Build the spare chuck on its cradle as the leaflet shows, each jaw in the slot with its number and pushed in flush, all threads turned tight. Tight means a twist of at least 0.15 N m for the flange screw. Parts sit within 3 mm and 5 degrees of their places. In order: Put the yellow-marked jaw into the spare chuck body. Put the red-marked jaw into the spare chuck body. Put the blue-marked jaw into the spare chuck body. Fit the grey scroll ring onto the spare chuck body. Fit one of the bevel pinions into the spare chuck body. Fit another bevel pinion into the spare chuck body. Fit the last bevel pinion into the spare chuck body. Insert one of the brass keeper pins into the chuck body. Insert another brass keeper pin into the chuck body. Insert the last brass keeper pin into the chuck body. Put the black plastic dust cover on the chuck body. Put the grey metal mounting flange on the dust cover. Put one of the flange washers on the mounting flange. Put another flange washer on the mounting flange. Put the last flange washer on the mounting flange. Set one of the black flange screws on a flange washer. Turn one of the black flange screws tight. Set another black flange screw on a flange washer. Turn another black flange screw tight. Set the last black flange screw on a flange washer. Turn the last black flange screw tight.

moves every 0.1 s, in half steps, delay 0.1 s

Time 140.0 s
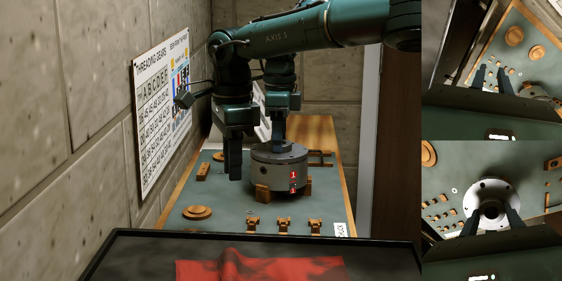C518 R536597543500600500523500597055e574521605 L507587478500600500481500598026e564516432

R501498498e500500500
hold
R500500500500500500511
hold
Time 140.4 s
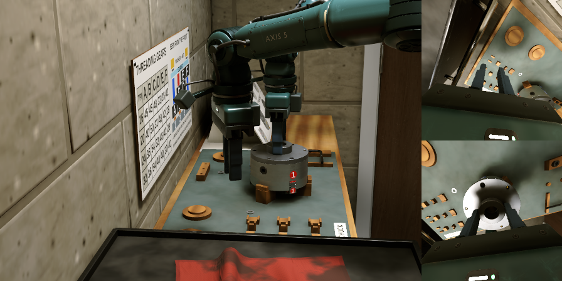C518 R536597543500600500523500597059e574521605 L507587478500600500481500598026e564516432

hold
R502502501500500500500
hold
hold
hold
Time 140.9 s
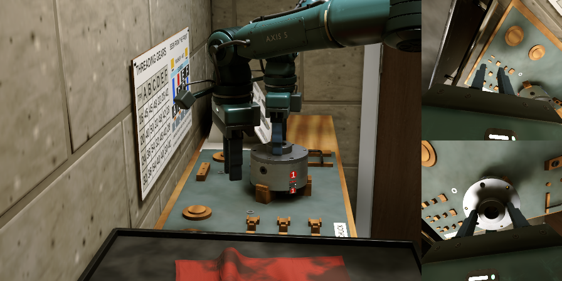C518 R536598543500600500523500597066e574521605 L507587478500600500481500598026e564516432

hold
R500502500
hold
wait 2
R500482500 L505500523500480500500
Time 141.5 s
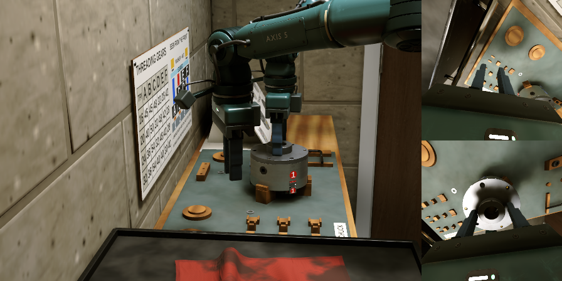C518 R536598543500600500523500597066e574521605 L507587478500600500481500598026e564516432

R502462505e509476505 L514504551500458500500e485500524
R513452530e520466531 L520506581500434500500e478502540
R528454558500498500500e534468559 L526508603500414500500e473492558
R537462586500496500500e546474582 L530506612500404500500e474484573
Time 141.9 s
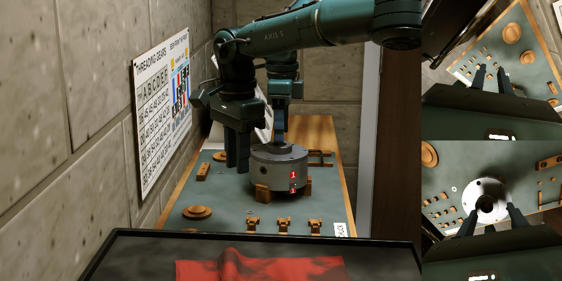C518 R539589550500600500522500597066e579515612 L511588494500600500438500579026e560515440

R545468602e559480593 L529508609500404500500e478482579
R547472605498498499500e568488594 L524518595500416500500
R547472605498496499500 L519528578500430500500
R547472605501496498500 L514544551500454500500
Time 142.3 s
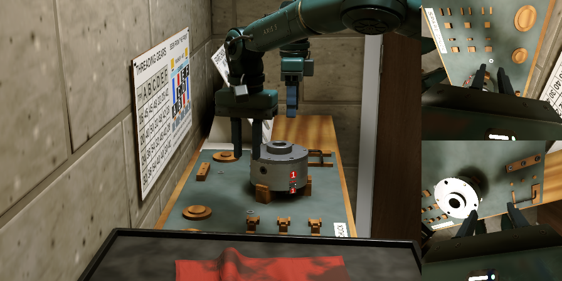C518 R549582573499600499520501598066e593513633 L516592516500600499404500527026e556513456

R547472605501496498500 L509556530502474501500
R547472605501496498500e590508569 L503566511502488501500
R548472608e594512562 L501570503
R548472608501498498500e595524556 L500570500
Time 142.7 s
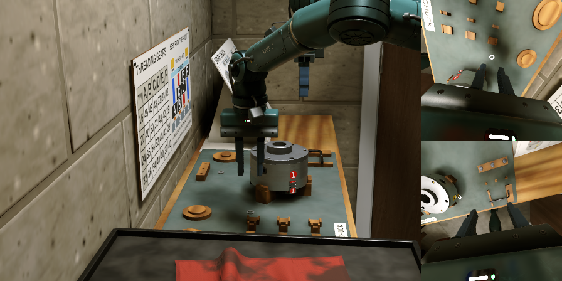C518 R559576596499600499518501598066e613515649 L517606520500600500401500515026e553519461

R547472607501496498500e595528547 L500566500
R545474602501496498500 L500548500
R542476594 L498528499
R532482572501498498500 L498512499
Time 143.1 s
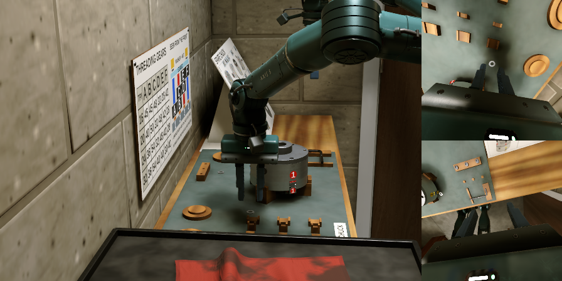C518 R568570618499600499515501599066e633522658 L517617520500600500401500515026e551526463

R518488546
R508494523
hold
hold
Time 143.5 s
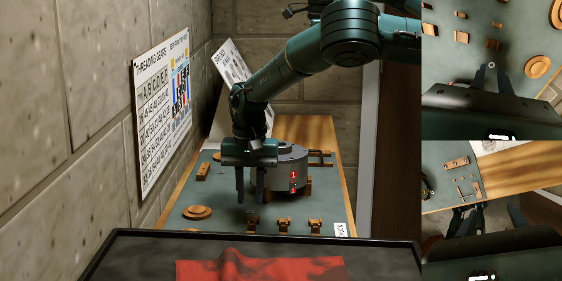C518 R571568624500600500515500599066e637525659 L517617520500600500401500515026e551526463

hold
hold
L500508500
L500518500
L500526500e496524498
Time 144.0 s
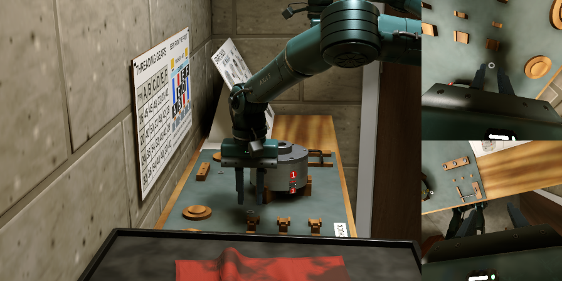C518 R571568624500600500515500599066e637525659 L517619519500600500401500515026e551527463

L500526500e496530495
L501518498e496520498
L500510500e499506502
L500506500
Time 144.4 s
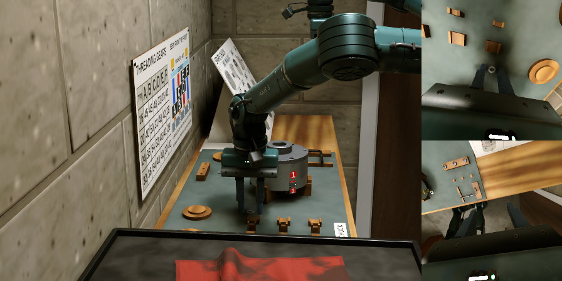C518 R571568624500600500515500599066e637525659 L517623519500600500401500515026e550531463

hold
L500504500500500500474
hold
hold
hold
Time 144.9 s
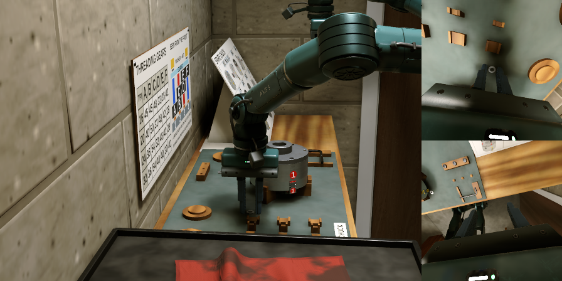C518 R571568624500600500515500599066e637525659 L518623519500600500401500515014e550531463

hold
hold
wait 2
L501488498
L501468498
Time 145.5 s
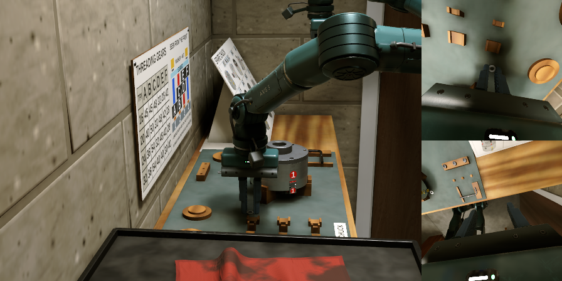C518 R571568624500600500515500599066e637525659 L518622519500600500401500515014e550530462

L500440500
L500422500
L500414500e511450492
L502416501e513452493
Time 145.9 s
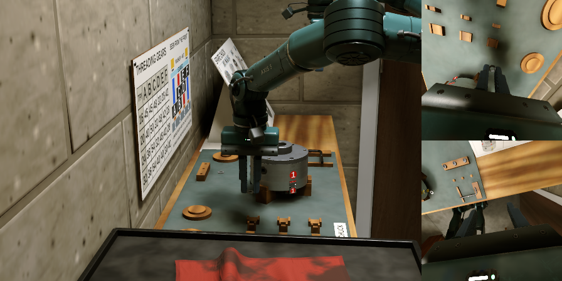C518 R571568624500600500515500599066e637525659 L517607519500600500401500515014e552522459

L511424506498504499500
L525436513500508500500
L545454527500514500500
L564470537500522500500
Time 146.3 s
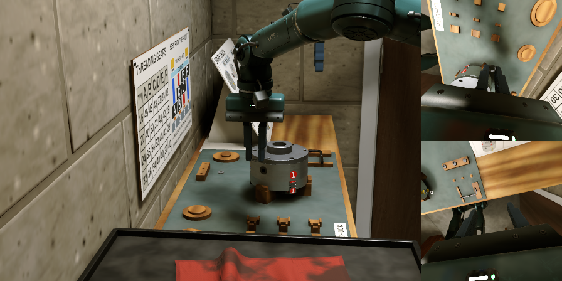C518 R571568624500600500515500599066e637525659 L525592524500600500403500523014e555514458

L580488546498526499500
L583502545498528499500e502484526
L560520532501520498500e498496524
L530530516501510498500
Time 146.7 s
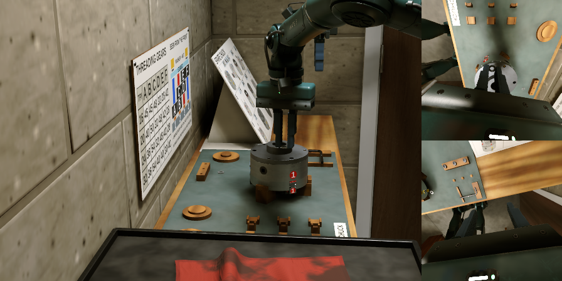C518 R571568624500600500515500599066e637525659 L539593532500600499408500539014e555511463

L511524506
hold
hold
hold
hold
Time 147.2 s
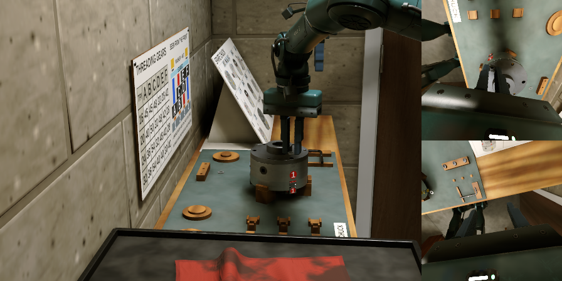C518 R571568624500600500515500599066e637525659 L540596532500600500408500540014e555512464

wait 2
L501506503
L500512504
L500512504
L501510503
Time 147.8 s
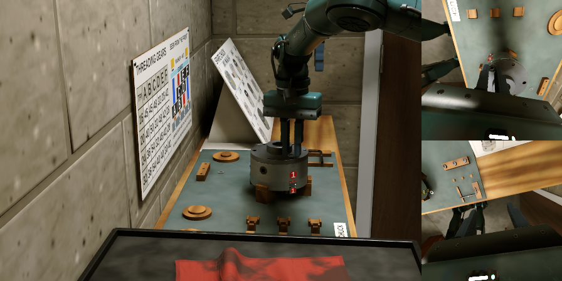C518 R571568624500600500515500599066e637525659 L540597533500600499408500540014e554513465

hold
L500502500502500501510
L500500500500500500507
L500500500500500500500
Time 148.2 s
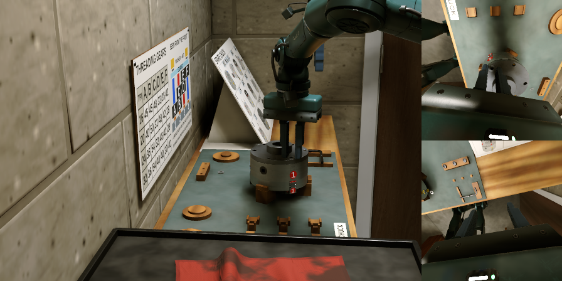C518 R571568624500600500515500599066e637525659 L540598533500600500408500540024e554514465

hold
hold
hold
R480512487500500500460 L499480497
R458528473 L497462494500504500500
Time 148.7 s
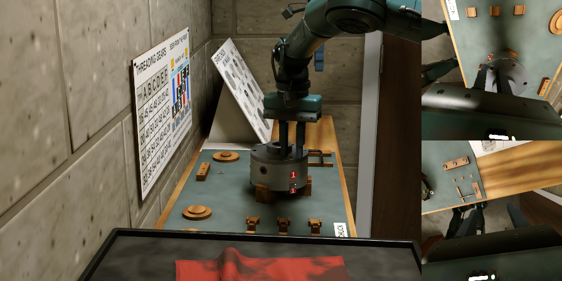C518 R570568624500600500515500599066e635524659 L540598533500600500408500540021e554513464

R435544456 L481458472500516500500
R419554444502500501500e410474469 L464466444500528500500
R411558438e399478459 L451480419500540500500
R409558437e397490451 L442490405500548500500
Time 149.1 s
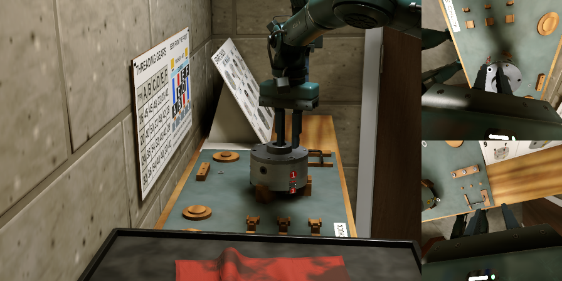C518 R555579613500600500515500599034e616519652 L535590525500600500416500554021e557512453

R410560440 L438494400498550499500
R410560440 L438494400498552499500e517518434
R410560440 L438494400500552500500e520514442
R410560440 L438496400500552500500e519516449
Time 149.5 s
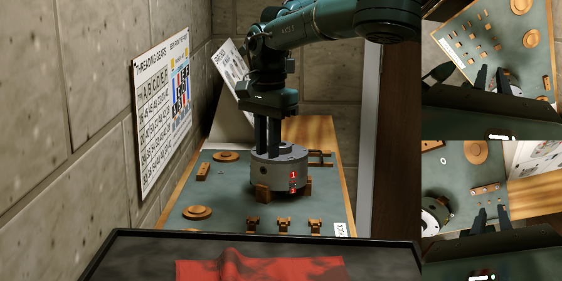C518 R536592600501600500515500599026e595522639 L522588502500600500442500581021e561516438

R408558439 L441496404500550500500e517518457
R408558439 L446494411500546500500
R410560440 L458496434500536500500
R415560443501500503500 L474498461499522502500
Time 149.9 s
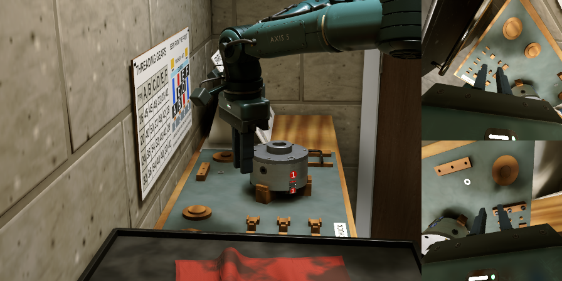C518 R516605586501600500515500599026e578532619 L509587482500600501473499596021e564520430

R439556458 L487500482497510501500
R465550476
R485530494
R496510500
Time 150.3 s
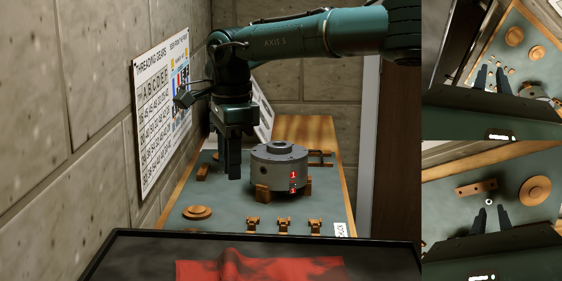C518 R505617578501600500515500599026e572542606 L507587478500600500480500598021e564521430

hold
hold
R500500500
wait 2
R498508499
R496518498
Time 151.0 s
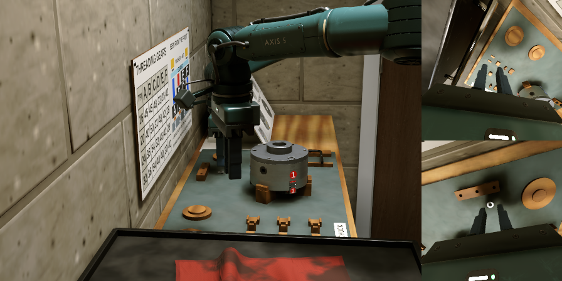C518 R505617578500600500515500599026e572542606 L507587478500600500480500598021e564521430

R495526497
R495526497
R498520499
R498512499
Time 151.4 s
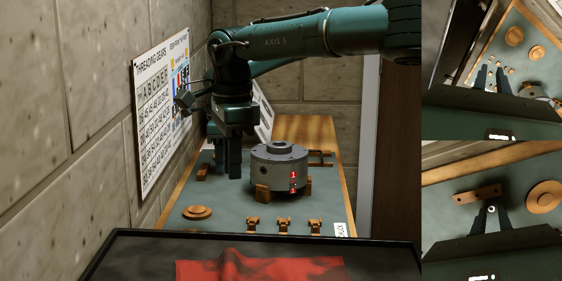C518 R504623577500600500515500599026e572546603 L507587478500600500480500598021e564520430

hold
hold
hold
R500506500500500500475
hold
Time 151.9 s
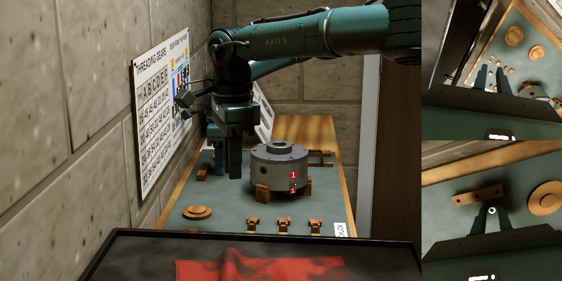C518 R504623577500600499514501599024e572546603 L507587478500600500480500598021e564521430

hold
hold
hold
hold
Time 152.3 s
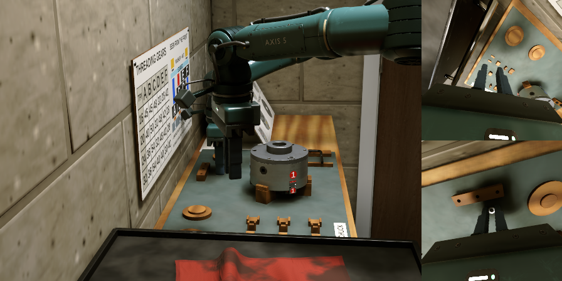C518 R504623577500600499515501599014e572546603 L507587478500600500480500598021e564521430

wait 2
R501490503e499484502
R501470503
R500440500 L500498500
R501422498
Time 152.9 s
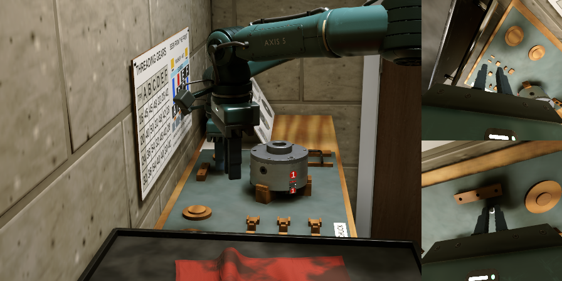C518 R504616577500600500514500599014e572541605 L507587478500600500480500598021e564521430

R500416500
R501418498
R506422489e505452503
R513434480
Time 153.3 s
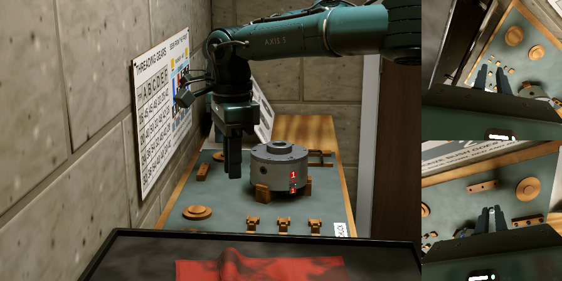C518 R505598576500600500514500599014e573531607 L507587478500600500480500598021e564520430

R522452460
R532470440
R543484421
R551494407
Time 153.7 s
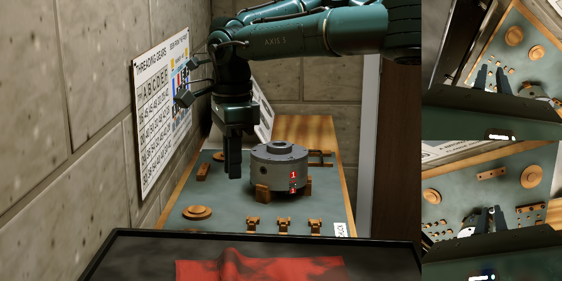C518 R512591564500600500514500599014e574525606 L507587478500600500480500598021e564520430

R552502405e496482473
R549508413e496484470
R534520441
R516530470
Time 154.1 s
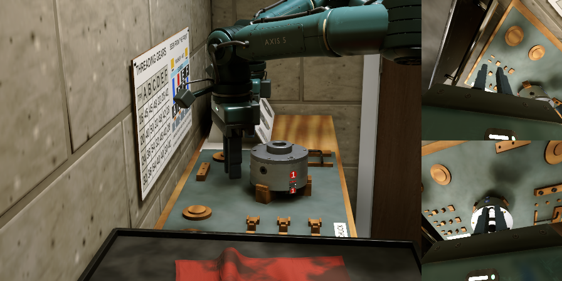C518 R522592547500600500514500599014e573522601 L507587478500600500480500598021e564520430

R505522491
R500508500
R500500500
hold
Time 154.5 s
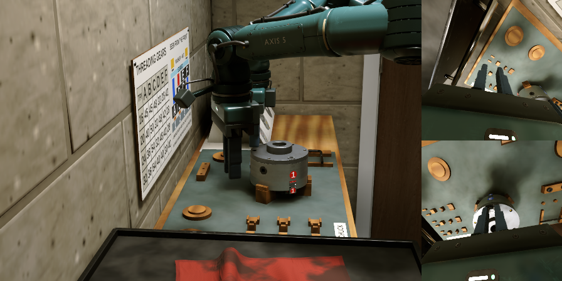C518 R523595545500600500514500599014e572524600 L507587478500600500480500598021e564520430

hold
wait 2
R499506502
R497512501
R498514499
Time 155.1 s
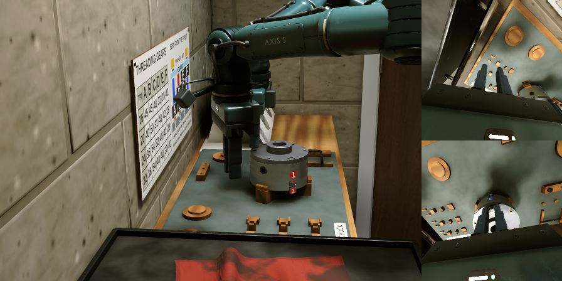C518 R522596545500600500514500599014e572525600 L507587478500600500480500598021e564520430

R501512498
hold
R500502500500500500510
R499500502500500500507
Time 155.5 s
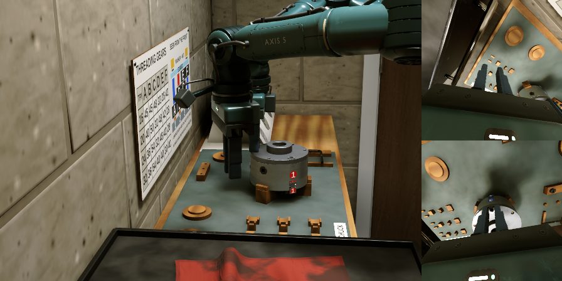C518 R523598545500600500514500599016e572526600 L507587478500600500480500598021e564520430

hold
R500500500
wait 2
R500480500
R504462502499496502505
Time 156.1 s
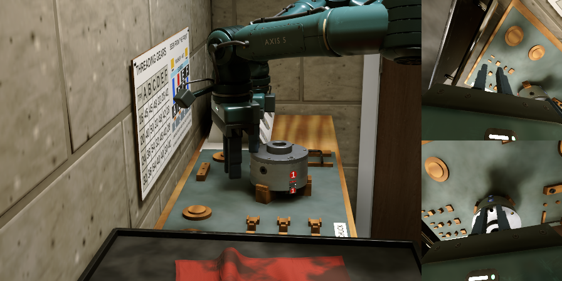C518 R523598545500600500514500599021e572525600 L507587478500600500480500598021e564520430

R515460515501474507500
R528470531501446512500e525466555
R542482543499424515500
R551494548497410519500
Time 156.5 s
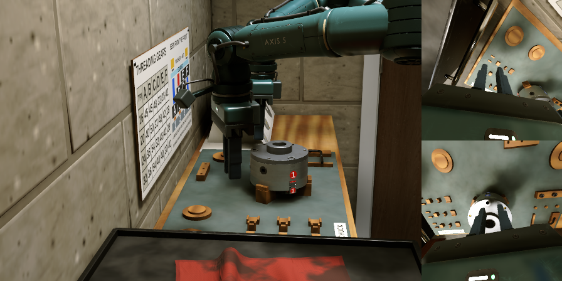C518 R527590550493600499486500599026e577519612 L507587478500600500480500598021e564520430

R556500548491404520500
R557502547489404517500e562518604
R552512542487416511500e558526586
R544522533488430509500e550534568
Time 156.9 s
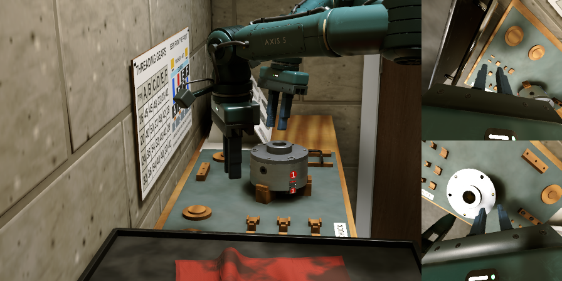C518 R539590560485597483425500567026e590523633 L507587478500600500480500598021e564520430

R530540521491452504500e530536541
R516554513495472502500
R508566507499488502500
R504570502500496500500
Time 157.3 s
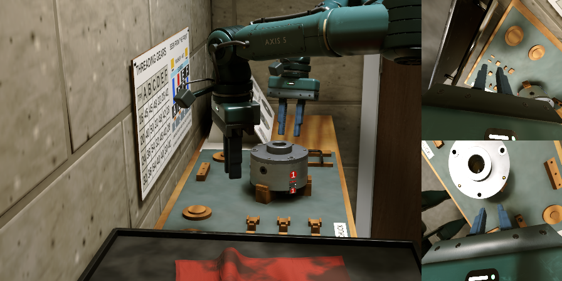C518 R544599565488596473408500540026e594531640 L507587478500600500480500598021e564521430

R500570500
R497564501
R500548500e492518493
R502530501e494506494
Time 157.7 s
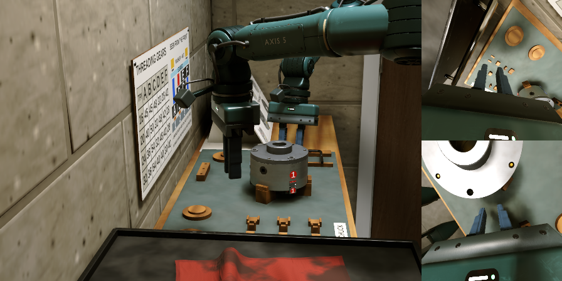C518 R544614565489596473408500539026e592537638 L507587478500600500480500598021e564521430

R500512500e496502495
R500504500e500504500
Re500500500
hold
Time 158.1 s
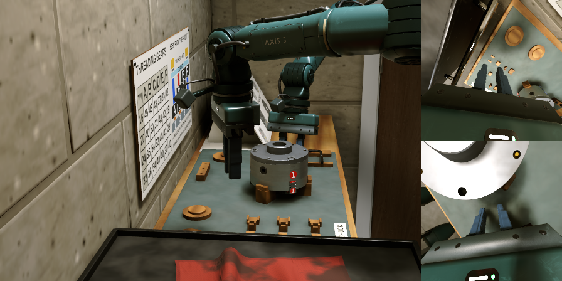C518 R544617565489596473408500540026e591538638 L507587478500600500480500598021e564521430

hold
hold
hold
R504498500504484509474
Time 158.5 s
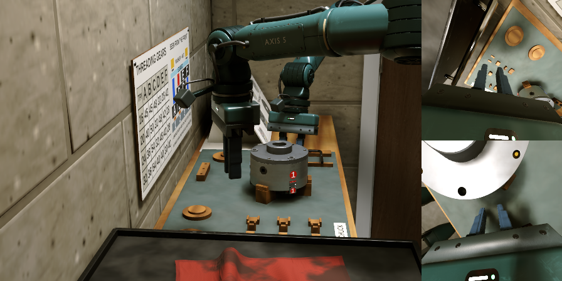C518 R544617565488596473408500540026e591537638 L507587478500600500480500598021e564520430

R511498501507466520500
R517496502511448533500
R521494503516434543500
R523494499516428545500
